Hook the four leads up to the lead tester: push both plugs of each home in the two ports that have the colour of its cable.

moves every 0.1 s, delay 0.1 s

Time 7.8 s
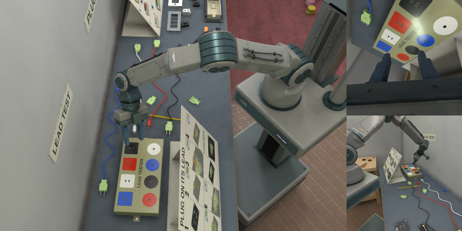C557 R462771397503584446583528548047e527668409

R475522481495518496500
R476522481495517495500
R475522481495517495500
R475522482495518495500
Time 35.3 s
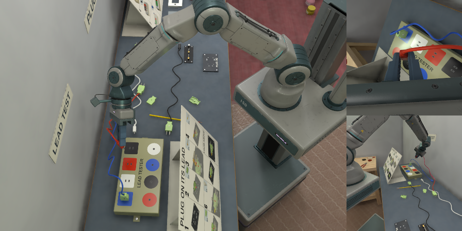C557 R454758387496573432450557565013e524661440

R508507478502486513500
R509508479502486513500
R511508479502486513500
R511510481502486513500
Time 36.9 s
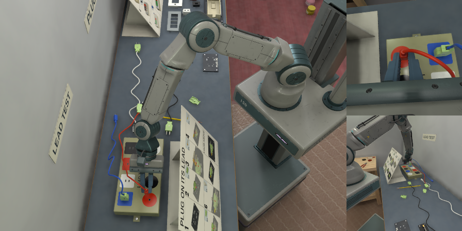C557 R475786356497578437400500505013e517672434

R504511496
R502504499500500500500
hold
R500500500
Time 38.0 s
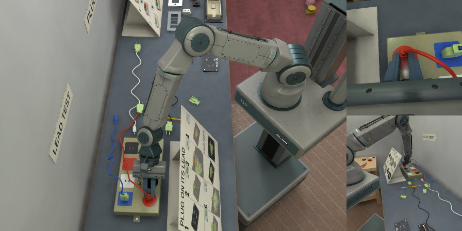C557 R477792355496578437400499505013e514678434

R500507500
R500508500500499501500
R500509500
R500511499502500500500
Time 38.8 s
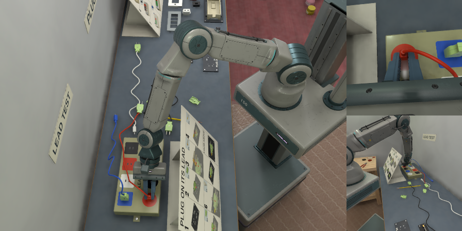C557 R477795355496577437400499504013e512681434

hold
R499515499
R499511499
R500505500502500500500
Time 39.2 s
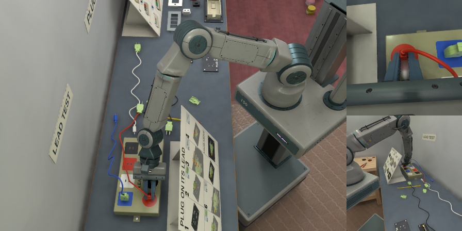C557 R477795355496577436400499504013e512682435

R500502500500500500500
R500499500
R499498501
hold
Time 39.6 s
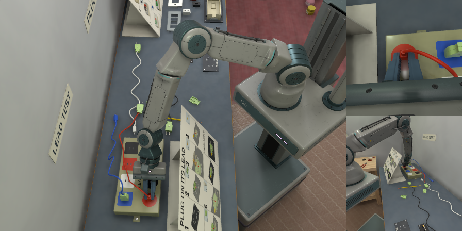C557 R477795355497577437400499504013e512681435

hold
R499498501499501501518
hold
hold
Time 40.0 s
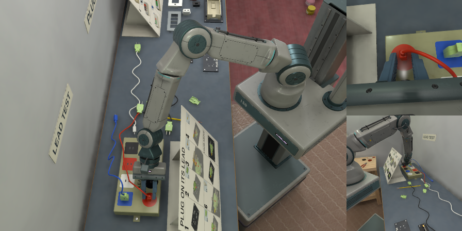C557 R476794355496577436400498505031e512681436

hold
R501501499
hold
R501500499
hold
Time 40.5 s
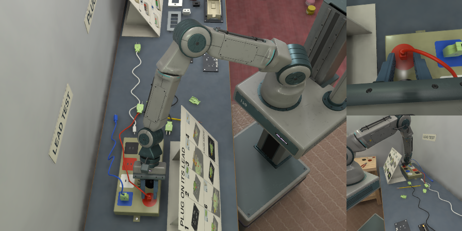C557 R476794355496577436400498505031e512681436

hold
R500497503
R500492507501500500500
R500484513
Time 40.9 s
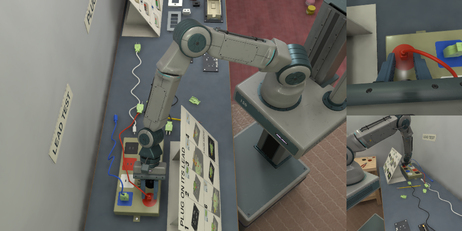C557 R477794355496577436400498505031e512681437

R500477518502500499500e515473499
R499473525506500499500
R498473530510500499500
R496478534514500499500
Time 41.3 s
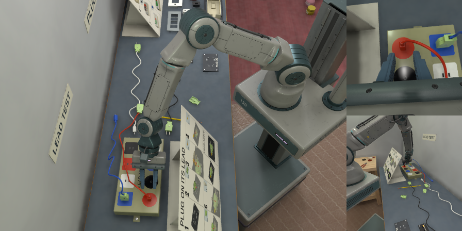C557 R476785363496580440400499505031e518670436

R493484538517500499500
R492489540520500499500
R492492543520500499500
R492495544520500499500
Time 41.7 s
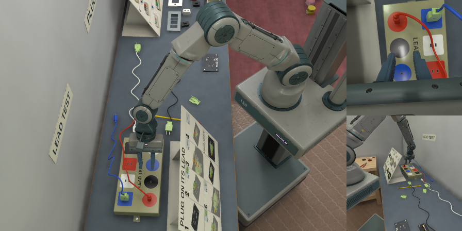C557 R474777379497592460400499505031e529658425

R491498545521500499500
R490500545521501499500
R491501545520501499511
R491503545520500499500e501510477
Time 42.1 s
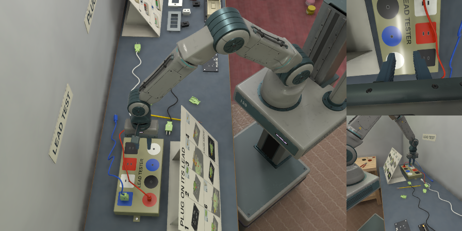C557 R470775398499599488400499505031e534656416

R492505544521500498511
R492506543521500499500
R492508544520500499500
R492510544520500499500
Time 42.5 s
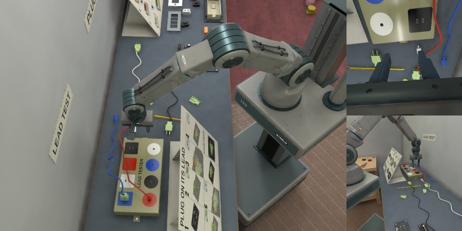C557 R467777417501598518400500506047e533662408

R492513542520501499500
R492516539520500499500
R493519538520500499500
R494522534519500499500
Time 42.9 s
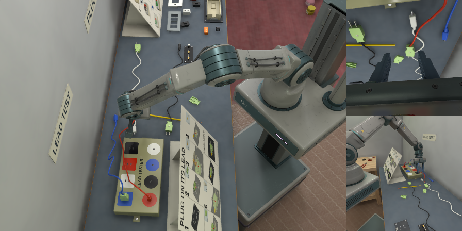C557 R464782435503589545400500507047e529673400

R495525529518500499500
R496524523514500499500e492543483
R497522516510500500500e494536488
R498516509506500500500
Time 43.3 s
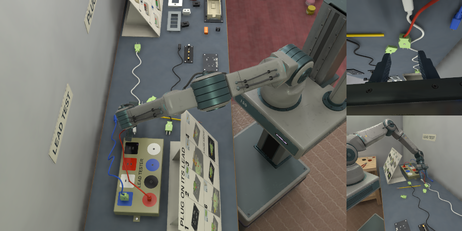C557 R461792448505575566400501507047e524691392

R500510505503500500500
R500504502
hold
hold
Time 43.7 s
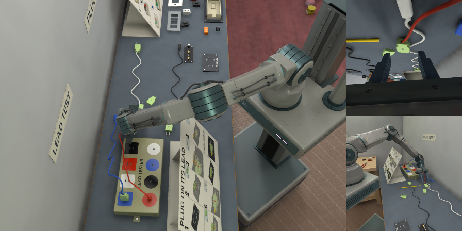C557 R461797451505571571400500507047e523698391

R501503502500500500497
R501507504500500500494
R501512506
R501514507
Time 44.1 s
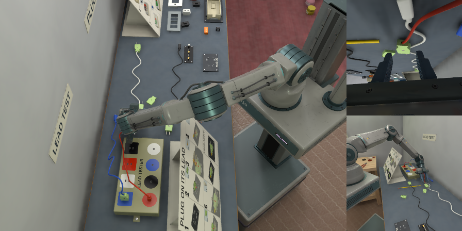C557 R461798452505571571400500507041e522699391

R502513505
R501511502
R500508501
R500506501
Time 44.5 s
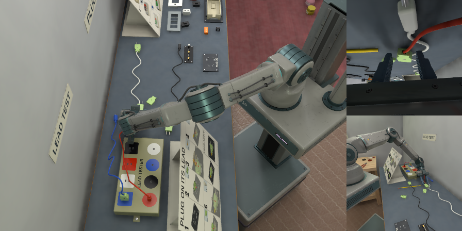C557 R462804454505571571400500507041e521703392

hold
hold
R500499500500501500460
hold
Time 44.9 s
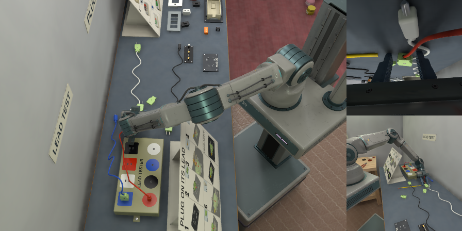C557 R462805454505571571400500507041e521704392

hold
hold
hold
R500500500
R500498500499500500500
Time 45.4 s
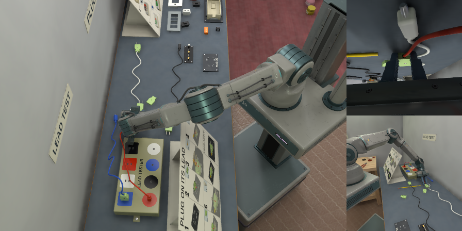C557 R462805454506571571400500508020e520704392

R499493499496500500500
R499487497493500500500
R500481495490500501500
R500479493488500501500
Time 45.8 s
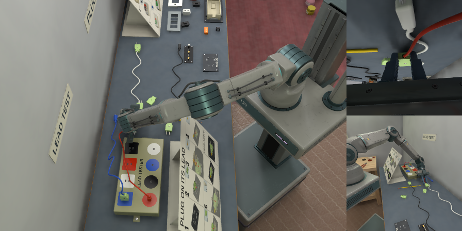C557 R461802453505574567400500508020e520699394

R500483494490500500500
R500490496493500500500
R500496499
R499498499
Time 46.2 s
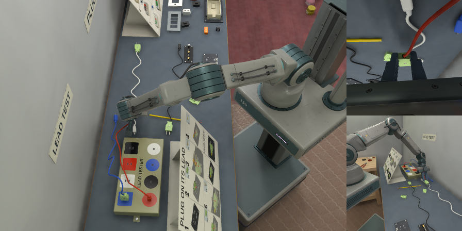C557 R462795451505583556400500508020e521687400

hold
hold
hold
hold
R503496500498499500500
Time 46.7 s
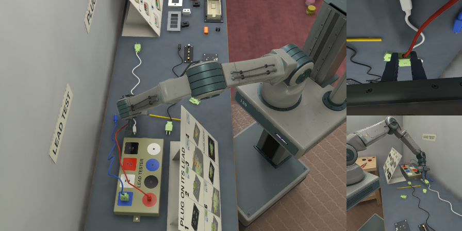C557 R461795451505583555400500508020e521686401

R506490499495499500500
R511480497491500500500
R516472496488501500500
R520464493485501500500
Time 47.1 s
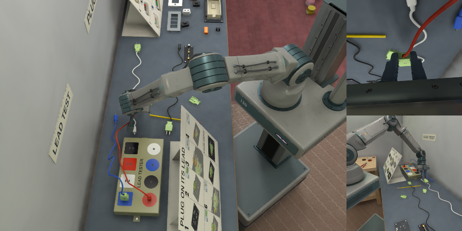C557 R464790450504587549400501507020e523678404

R521459491483500500500e525447532
R520457486481500501500
R519458481481500500500
R517459476481500500500
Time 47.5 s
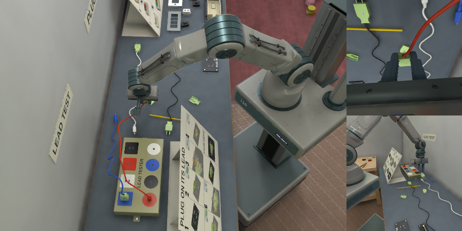C557 R472774446503596526400501507020e533657417

R513461471481500500500
R508465465481500500500
R503471459481499500500
R496481454481499500500
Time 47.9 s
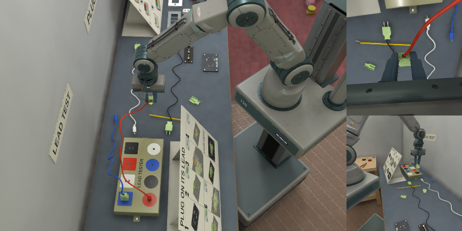C557 R478757434502600499400502506020e545643429

R491491451481500500500
R485503452481500501500
R482512454482500501500e478516503
R479521459481500501500e470523505
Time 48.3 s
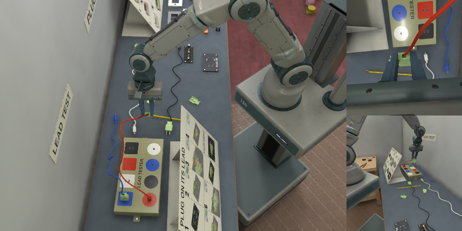C557 R475753413501596472400502505020e544643434

R478528463481500501500
R478533470482501501500
R478535475482501501500
R481535479484500501500
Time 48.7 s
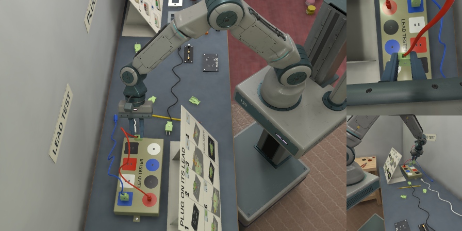C557 R466763397500585448400503504020e530654437

R483533484486500501500
R487529489490500500500
R490523493493500500500
R494516495496500500500
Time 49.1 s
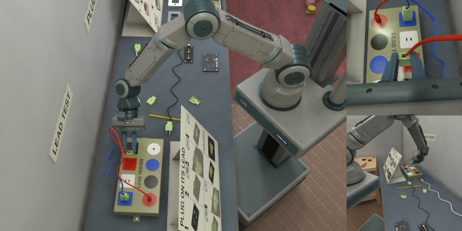C557 R458777390500573432400503503020e517670444

R497510498498500500500
R499504499
hold
R500500500
